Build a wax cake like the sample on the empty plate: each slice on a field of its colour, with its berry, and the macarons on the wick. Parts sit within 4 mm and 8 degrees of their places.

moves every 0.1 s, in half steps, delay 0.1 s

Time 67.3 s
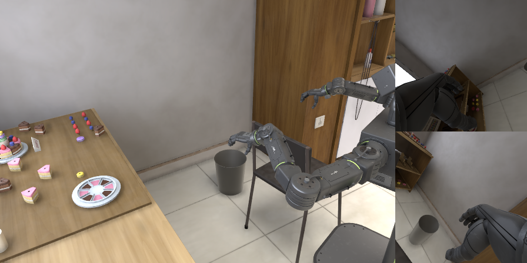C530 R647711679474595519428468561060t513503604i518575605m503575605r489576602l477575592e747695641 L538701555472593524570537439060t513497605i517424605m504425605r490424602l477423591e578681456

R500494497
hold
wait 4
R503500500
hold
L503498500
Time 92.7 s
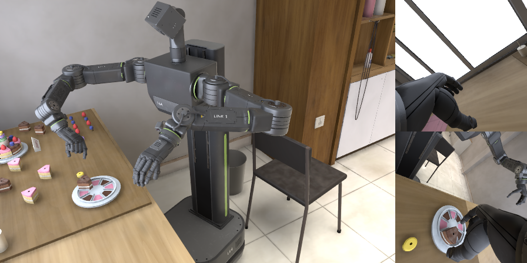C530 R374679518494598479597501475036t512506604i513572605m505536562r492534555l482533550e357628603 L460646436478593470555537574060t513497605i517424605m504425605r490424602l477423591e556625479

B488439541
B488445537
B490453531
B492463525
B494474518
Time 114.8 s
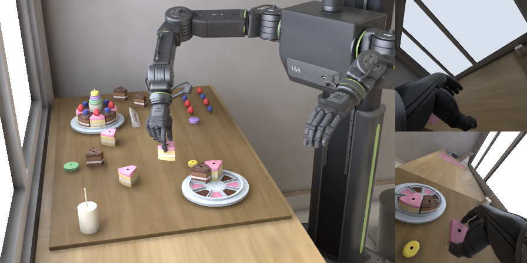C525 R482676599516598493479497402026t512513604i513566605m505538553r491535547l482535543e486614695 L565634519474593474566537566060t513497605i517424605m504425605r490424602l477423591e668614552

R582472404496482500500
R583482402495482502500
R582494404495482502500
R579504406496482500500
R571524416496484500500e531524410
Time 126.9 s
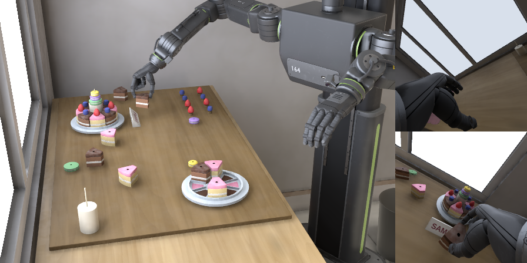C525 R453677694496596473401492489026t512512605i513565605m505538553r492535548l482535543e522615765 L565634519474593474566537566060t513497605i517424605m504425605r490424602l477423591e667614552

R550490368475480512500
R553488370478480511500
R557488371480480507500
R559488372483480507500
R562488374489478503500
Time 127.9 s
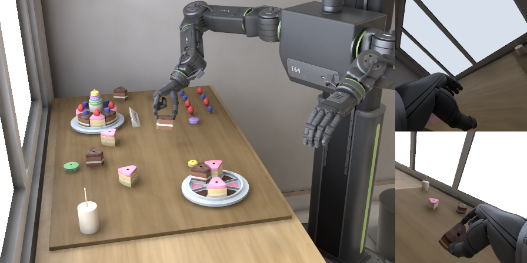C525 R478673638501590456409482462026t513513604i513565605m505538553r491535547l482535543e496620737 L565634519474593474566537566060t513497605i517424605m504425605r490424602l477423591e667614552

R582486383524472493500e441488363
R587484383527472492500e450480350
R588484386529472493500
R591486388528474495500
R595486393525474496500
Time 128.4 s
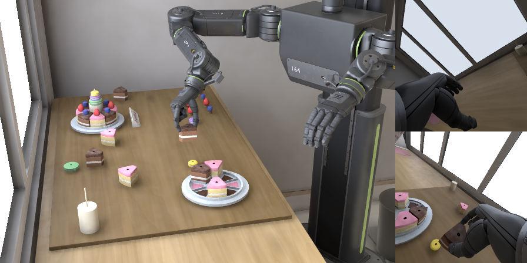C525 R496670613513596476419496442026t513513604i513565605m505538553r491535547l482535543e486617706 L565634519474593474566537566060t513497605i517424605m504425605r490424602l477423591e667614552

R599488395523474496500e506478348
R598490401518474496500e519478357
R593498410513478498500e527488371 Le499500497
R575518429507482499500e524508402
R555538453503488499500e520524431
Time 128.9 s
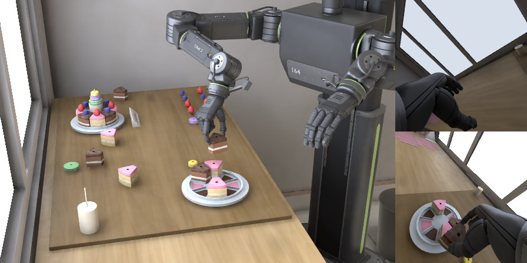C525 R516669591518598494430508429026t513513604i513565605m505538553r491535547l482535543e489613676 L566634519474593474566537566060t513497605i517424605m504425605r490424602l477423591e667614552

R530562478e512534461
R513570493 Le496506498
R502558501
R499540502
R500522504
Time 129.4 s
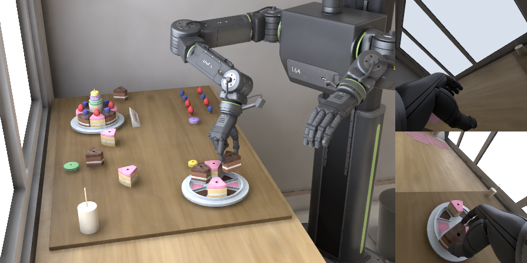C525 R522681586518598496433509426026t513513604i513565605m505538553r491535547l482535543e491620670 L565634519474593474566537566060t513497605i517424605m504425605r490424602l477423591e667614552

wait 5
R500498504
hold
hold
R498498504
hold
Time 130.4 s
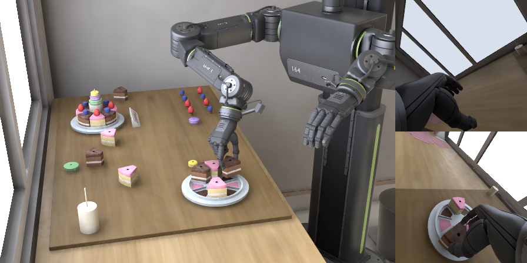C525 R522683587518598495433509426026t513513604i513565605m505538553r491535547l482535543e491621671 L566634519474593474566537566060t513497605i517424605m504425605r490424602l477423591e668614552

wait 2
R499500502
R496502498t502515497i501484497r500501500
R493504496
R492504493
R492504493498500499500
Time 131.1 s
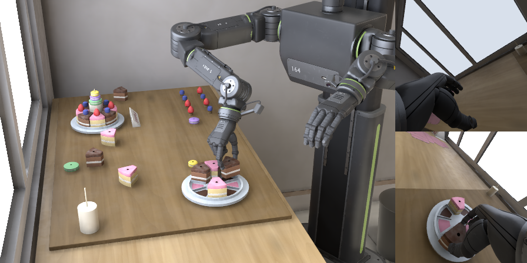C525 R521684586518598495433509426026t514512604i512565605m505538553r491536547l482535543e491621670 L566634519474593474566537566060t513497605i517424605m504425605r490424602l477423591e668614552

R492504493
R491504495497502501500
R493502496495502504500
R497504501491500509500
R503506506487500511500
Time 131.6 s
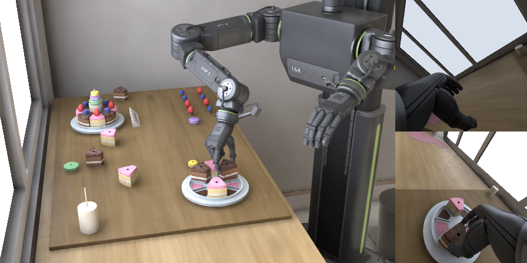C525 R519685584517598493433507426026t514512604i512565605m505538553r491536547l482535543e492622670 L566634519474593474566537566060t513497605i517424605m504425605r490424602l477423591e668614552

R505508507
R505508507
hold
R501502503499500502500t500516498
hold
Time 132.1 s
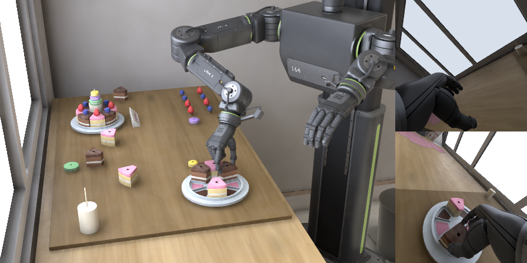C525 R519686585513598488433500426026t514512604i512565605m505538553r491536547l482535543e491624671 L566634519474593474566537566060t513497605i517424605m504425605r490424602l477423591e668614552

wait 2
Rt500508499i501492499
Rt500500499i500499500
Rt500499500i500501500
Rt500499500i500502500
Rt500498500i500502500
Rt500498500i500503500
Rt500495500i500505500m500499503r500500501l500499502
Rt499497500m500499506r500497503
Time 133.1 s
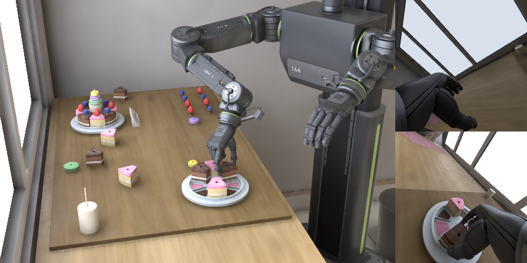C525 R519686585512599488433500426032t513509604i512569605m505538553r491536547l482535543e491624671 L566634519474593474566537566060t513497605i517424605m504425605r490424602l477423591e668614552

Rm500499506r500498505l501498505
Rm500500505r500499503l500500503
R501490503m500500504r500500502l500500503
R500474504r500500502
R486458504498500499500
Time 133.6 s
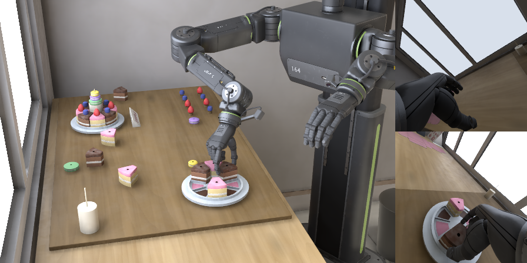C525 R519685585512599488433500426036t512506604i512572605m505536562r491534552l481534548e491623671 L566634519474593474566537566060t513497605i517424605m504425605r490424602l477423591e668614552

R460448506497500496500r500500502l501500501
R427454508496500495500t500498500i500503500r500500502
R397470510495500493500e482480554
R377486512493500492500l500499501e483490559 Le498498499
R368496512491502491500r500500501e487498552
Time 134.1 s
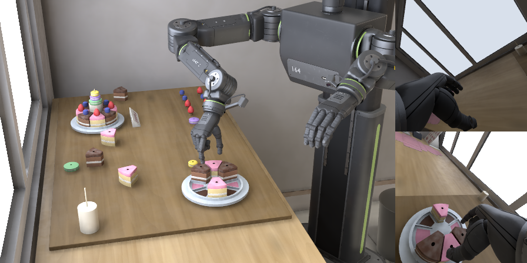C525 R507678586516598486433500426038t512504604i512574605m505536562r491534555l482534549e489619678 L566634519474593474566537566060t513497605i517424605m504425605r490424602l477423591e667614552

R365500513490502492500e490498547
R365502513490502492500
R365500513490502492500
R366500511491502491500
R371502511490502492500
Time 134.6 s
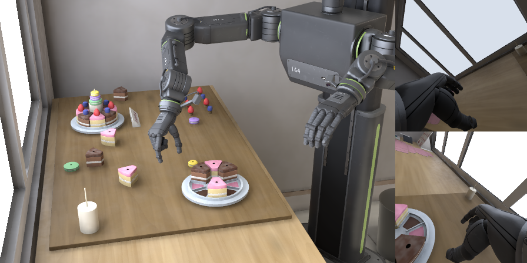C525 R475678588523595480432501427039t513504604i512575605m505536562r491534556l482533550e487620688 L566634519474593474566537566060t513497605i517424605m504425605r490424602l477423591e668614552

R375504511492500493500
R392510509491500495500
R414520507493500496500
R443526505495502497500
R468526505
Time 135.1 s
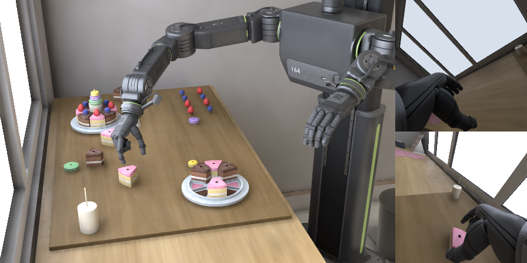C525 R453680589527593474432500427039t513504604i512575605m505536562r491534556l482533550e488626685 L565634519474593474566537566060t513497605i517424605m504425605r490424602l477423591e668614552

R486520504
hold
hold
hold
hold
hold
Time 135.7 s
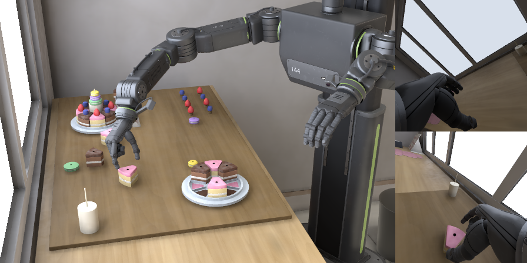C525 R451683589527593474431500427039t513504604i512575605m505536562r491534556l482533550e488628684 L565634519474593474566537566060t513497605i517424605m504425605r490424602l477423591e668614552

hold
R504498502
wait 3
R502510501500496500500
R503520499500492500500
R504530497
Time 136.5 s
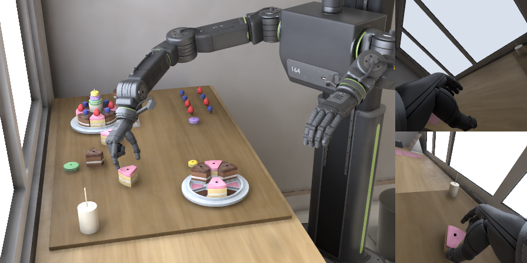C525 R451684589528593474432500427039t513504604i512575605m505536562r491534556l482533550e488629683 L566634519474593474566537566060t513497605i517424605m504425605r490424602l477423591e668614552

R504528497500496500500t500504500i501497500
R505524498t500510500i501491500
R504516500t500513500i500487500
Rt500502500i500497500
Rt500505500i500494500m500500499r500500499l501500499
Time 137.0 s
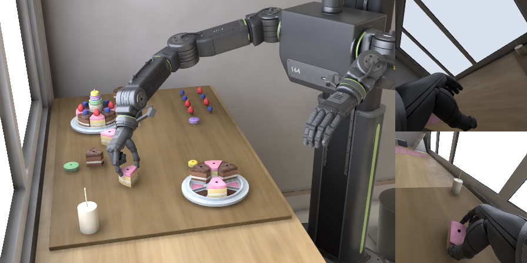C525 R452689588528593475434500425027t513512604i512567605m505536562r491534556l482533550e489632681 L565634519474593474566537566060t513497605i517424605m504425605r490424602l477423591e668614552

Rt501511499i502489499m500500497r500500497l501500498
Rt501514498i501486498
Ri501487498m500500497l501500498
Rt501516497i501484497m500500497r500500498l501500498
Rr500500498
Rm500500497r500500498l500500498
hold
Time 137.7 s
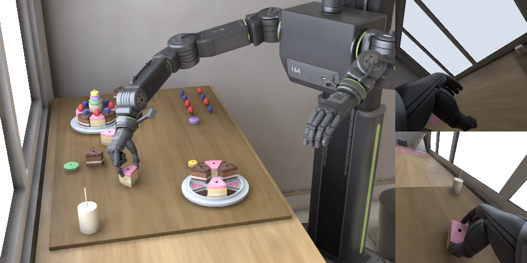C525 R452690588528593475434500425025t513513604i513566605m505536556r492533551l483533546e489632681 L566634519474593474566537566060t513497605i517424605m504425605r490424602l477423591e668614552

R501496503m500500498r500500498l500500498
R506486501500502500500
R514472499500506500500m500501498r500501498l500501498e494472506
R538462493499518502500
R564458487498530504500
R585462483498538504500
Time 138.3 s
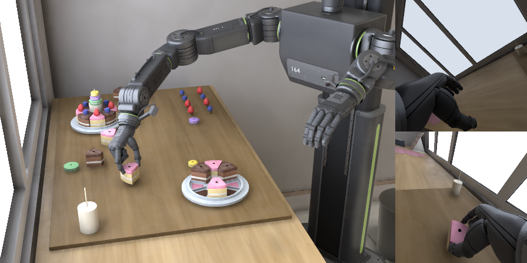C525 R455685587526593474429500429026t513513604i512566605m505537553r492534549l482534544e488625684 L565634519474593474566537566060t513497605i517424605m504425605r490424602l477423591e668614552

R593464480496542503500r500501499l500501499
R594464478496544503500
R592464478495546504500
R592464478495546504500
R593464476495546504500r500501499
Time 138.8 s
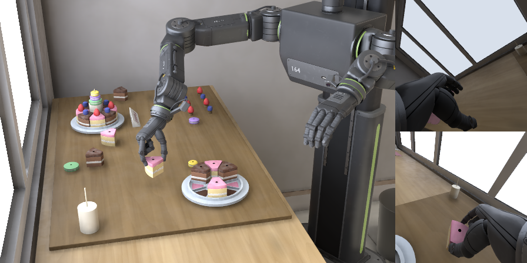C525 R472679583515593466413497451026t513513604i512566605m505537553r492535548l482535543e487620683 L565634519474593474566537566060t513497605i517424605m504425605r490424602l477423591e668614552

R594468478495544504500e520494431
R592474478497544505500e527484417
R586496481498540504500e533472411
R574520481501536503500e538476409
R549542490501524503500e538482427
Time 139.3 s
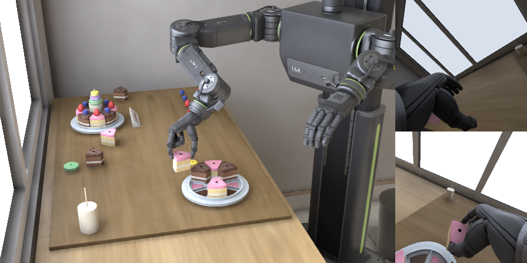C525 R493674577498592461401492485026t513513604i512566605m505537553r492536547l482535542e493617666 L566634519474593474566537566060t513497605i517424605m504425605r490424602l477423591e668614552

R525552496e525494450
R508546502500504500500e518496471
R503534504e510498482
Re506500489
hold
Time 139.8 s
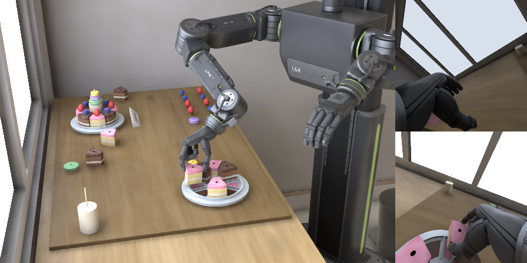C525 R498683576494592462401491493026t513513604i512566605m505537553r492536547l482535542e497615659 L565634519474593474566537566060t513497605i517424605m504425605r490424602l477423591e668613552

hold
hold
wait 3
R498498504
hold
hold
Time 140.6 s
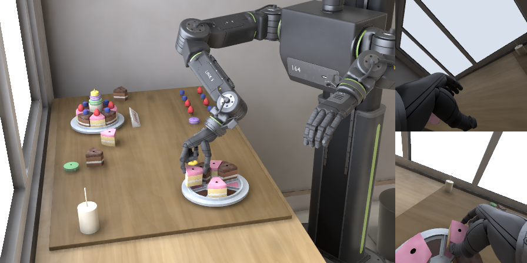C525 R497683576495592462401491493026t513513604i512566605m505537553r492536547l482535542e497615659 L566634519474593474566537566060t513497605i517424605m504425605r490424602l477423591e668613552

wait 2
R504502502
R508504502t500515497
R512506502
R512506502
R512504502
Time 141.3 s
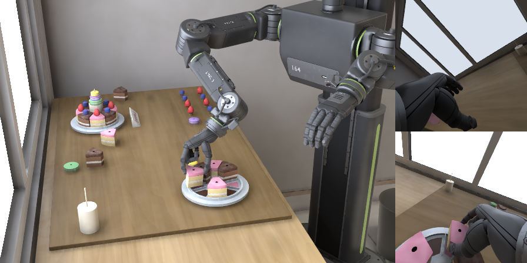C525 R499684576495592462401491493026t512513604i512566605m505537553r492536547l482535542e497616658 L566634519474593474566537566060t513497605i517424605m504425605r490424602l477423591e668613552

R511502504
R510502503500500496500
R501506503501500487500
R495508502500500484500
R492508502501500487500
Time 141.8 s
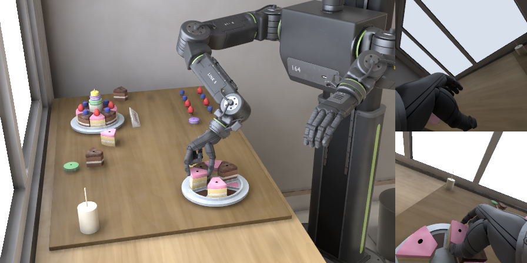C525 R500686576498593462400495493026t512513604i512566605m505537553r492536547l482535542e497617659 L566634519474593474566537566060t513497605i517424605m504425605r490424602l477423591e668613552

hold
R498502504
hold
hold
hold
Rt501510499i501490499
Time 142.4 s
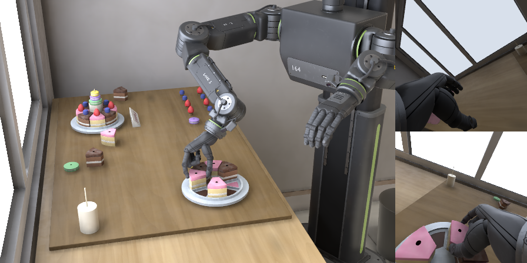C525 R500687576502593462400500493028t512511604i512567605m505537553r492536547l482535542e497618660 L566634519474593474566537566060t513497605i517424605m504425605r490424602l477423591e668613552

Rt500502500i500498500
Rt500499500i500501500
Rt500499500i500501500
Rt500498500i500502500
Rt500498500i500502500
R501500503t500495500i500505500m500499502r500500501l500500501
Rt500496500m500500505r500497503l500498504
Rm500499506r500498505l500499503
Rm500500505r500499503l501498503
R501492503m500500504r500500502l501500504
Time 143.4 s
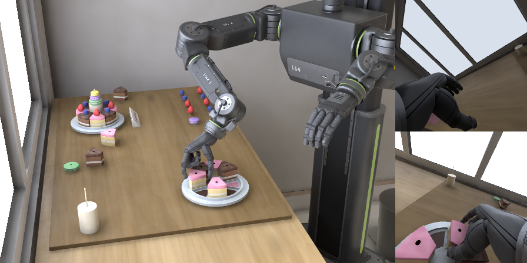C525 R500687576502593462400500493036t512506604i512572605m505537558r492534551l482533546e497618660 L566634519474593474566537566060t513497605i517424605m504425605r490424602l477423591e668613552

R501476503m500500503r500500502e498484499
R492460507e496470507
R469448519502504501500r500500502e489464519
R441448534504508500500t500498500i500502500r500500502l500500501e484456533
R410464548507512499500e479462548
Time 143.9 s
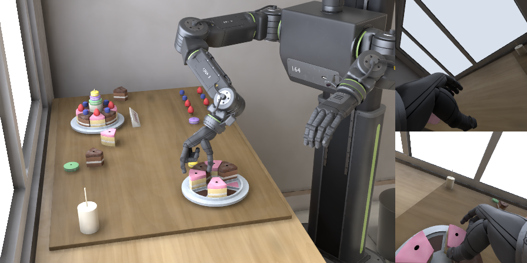C525 R497681577502593463400499494036t512506604i512572605m505536562r492534553l482533549e495612663 L566634519474593474566537566060t513497605i517424605m504425605r490424602l477423591e668614552

R390480559509512500500r500500502e476474555
R379494566509514500500e476490555
R375498566509514500500e478498556
R375500566510516499500e483500548
R375500566512514500500
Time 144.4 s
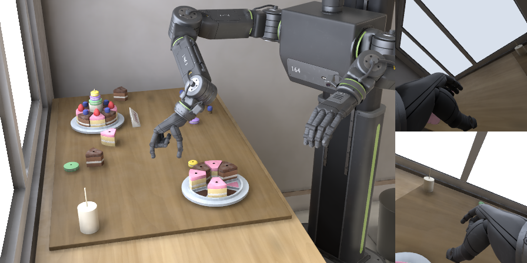C525 R473677590499595469400500503039t512504604i512574605m505536562r492534556l482533550e490609675 L565634519474593474566537566060t513497605i517424605m504425605r490424602l477423591e668614552

R377500567512514500500
R377500567509514500500
R377500567509516500500e494510519
R379500566509516500500e497508510
R383500564509514500500
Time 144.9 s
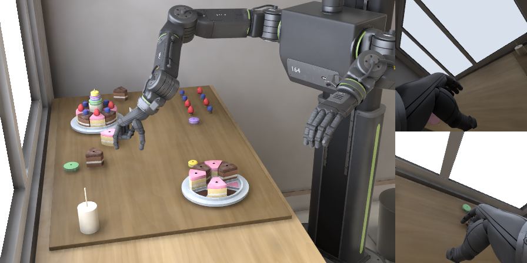C525 R446678604497597477401500514039t512504604i512574605m505536562r492534556l482533550e488610681 L565634519474593474566537566060t513497605i517424605m504425605r490424602l477423591e668614552

R390502559509512500500
R410514548507510499500
R431522538504508500500
R460526524503506499500
R480522512502504501500
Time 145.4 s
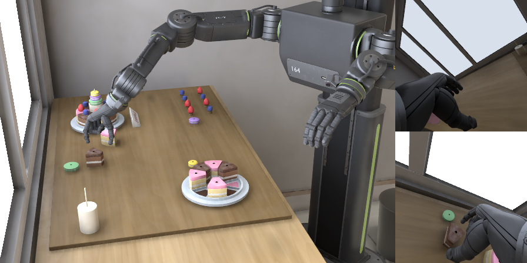C525 R425680615496598482402500522039t512504604i512574605m505536562r492534556l482533550e488616680 L565634519474593474566537566060t513497605i517424605m504425605r490424602l477423591e668614552

R495514504
hold
hold
hold
hold
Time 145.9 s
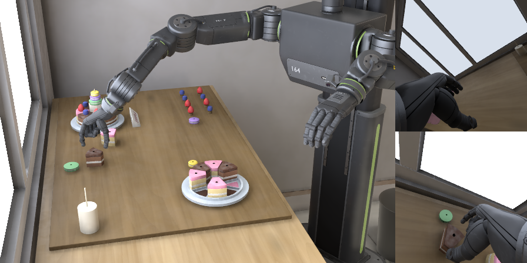C525 R423683615496598483403500523039t512504604i512574605m505536562r492534556l482533550e488617679 L565634519474593474566537566060t513497605i517424605m504425605r490424602l477423591e668614552

hold
R504500502
hold
hold
R502498501
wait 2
R502510501500506500500
R501520498500512500500
R501528498500512500500
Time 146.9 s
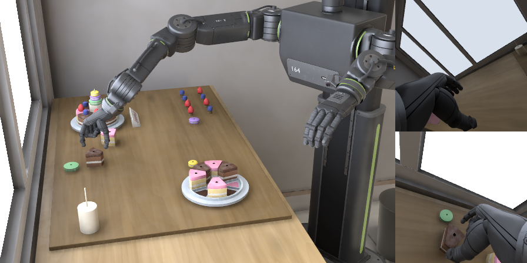C525 R424684615496598483403500525039t512504604i512574605m505536562r492534556l482533550e489618677 L565634519474593474566537566060t513497605i517424605m504425605r490424602l477423591e668614552

R501530498t500504500i500497500
R502524501t500509500i500492500
R501516503t500513500i500488500
Rt500502500i500498500
R503502504t501506500i501494500m500500499r500500499l500500499
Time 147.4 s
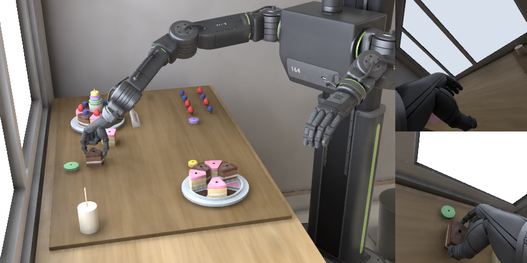C525 R423689615495598483404500529027t512512604i512567605m505536562r492534556l482533550e490621675 L565634519474593474566537566060t513497605i517424605m504425605r490424602l477423591e668614552

Rt501511499i501489499m500500497r500500497l500500498
Rt501515498i501485498
Rm500500497l501500498
Rt501516497i502484497m500500497r500500498l501500498
Rr500500498
Rm500500497r500500498l500500498
hold
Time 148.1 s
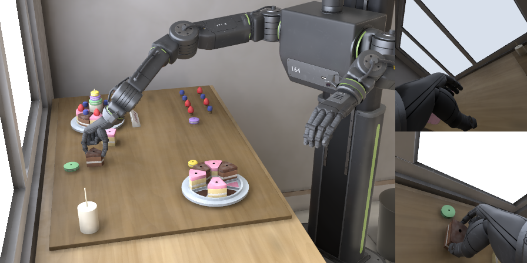C525 R424689615495598483404500529025t513513604i513566605m505537557r492534551l483533546e490621675 L566634519474593474566537566060t513497605i517424605m504425605r490424602l477423591e668614552

R502498501m500500498r499500498l500500498
R505486498500498500500
R515472493500494500500m500501498r500500498l500500498e497476501
R543462476499482502500
R573458458501470503500
R598462442501460503500r500501499l500501499
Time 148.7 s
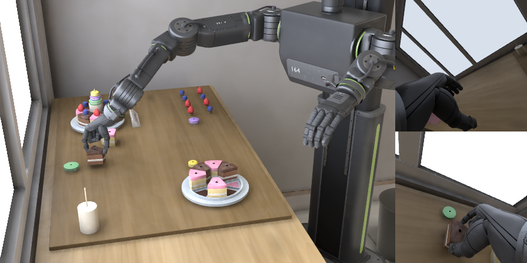C525 R427685612495598483403499523026t513513604i513566605m505537553r492533549l482533544e489616677 L565634519474593474566537566060t513497605i517424605m504425605r490424602l477423591e668614552

R608466436501456503500
R612472434499454502500e502470501
R612474434499454502500e505470491
R613472432499454502500r499501499l500501500
R613472432499452502500
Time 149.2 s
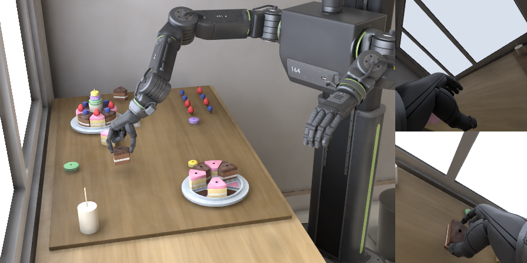C525 R450679598498598482400497491026t513513604i513566605m505538553r492534548l482534543e489609678 L565634519474593474566537566060t513497605i517424605m504425605r490424602l477423591e668614552

R613472432497452501500
R612472434496452503500e511482472
R612472434496454503500
R612472434498454504500
R612472434499454502500
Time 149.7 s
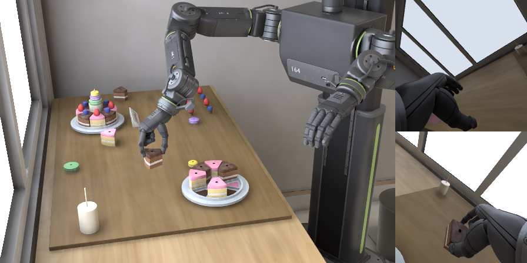C525 R475673583503598481410494457026t513513604i513566605m505538553r491535547l482535543e491605672 L565634519474593474566537566060t513497605i517424605m504425605r490424602l477423591e668614552

R610474433497454501500e521490454
R605480437497454501500e522490455
R598492442497458501500e523498453
R574518456497468501500e518518459
R549542472497480501500e512530470
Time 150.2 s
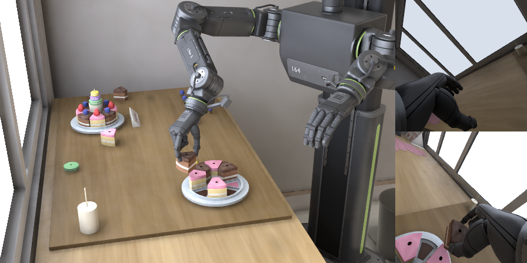C525 R497670568507598482429493430026t513513604i513566605m505538553r491535547l482535543e496604663 L566634519474593474566537566060t513497605i517424605m504425605r490424602l477423591e668614552

R523560487498490499500e507538479
R510564499
R504554502
R501536503
R501518503
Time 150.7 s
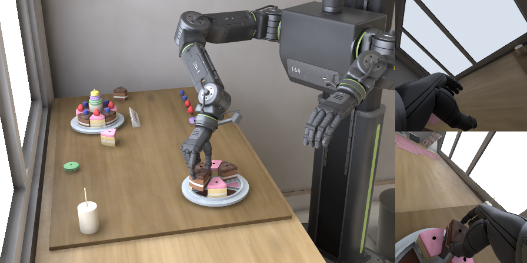C525 R502682565509598482433492426026t513513604i513566605m505538553r491535547l482535543e497612659 L565634519474593474566537566060t513497605i517424605m504425605r490424602l477423591e668614552

hold
hold
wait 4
R498498504
hold
hold
